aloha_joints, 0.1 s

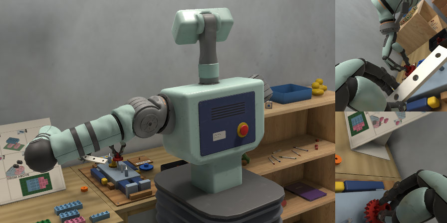R joints 61 15 -59 91 55 -83 67, 474 106 121, 4 3 -100, 80 59 5, 5, tips 12 30 104, 21 47 106, 5 49 105. L joints 13 77 -22 110 139 -45 -53, 417 272 162, 19 -37 -91, -41 81 -42, 17, tips 13 -25 104, 20 -54 105, 6 -54 105. Torso joints 303. Base. Camera -1023 862 754, 80 -54 -27, -56 -83 -2
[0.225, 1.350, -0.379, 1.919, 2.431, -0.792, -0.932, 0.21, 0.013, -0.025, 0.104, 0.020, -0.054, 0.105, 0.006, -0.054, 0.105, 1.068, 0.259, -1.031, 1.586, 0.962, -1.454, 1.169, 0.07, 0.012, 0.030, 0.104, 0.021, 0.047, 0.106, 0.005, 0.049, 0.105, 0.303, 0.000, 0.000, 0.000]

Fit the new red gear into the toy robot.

[0.223, 1.350, -0.378, 1.919, 2.432, -0.792, -0.934, 0.03, 0.014, -0.043, 0.098, 0.019, -0.046, 0.103, 0.005, -0.045, 0.102, 1.068, 0.259, -1.031, 1.587, 0.961, -1.454, 1.168, 0.00, 0.014, 0.041, 0.100, 0.019, 0.039, 0.103, 0.005, 0.045, 0.103, 0.303, 0.000, 0.000, 0.000]
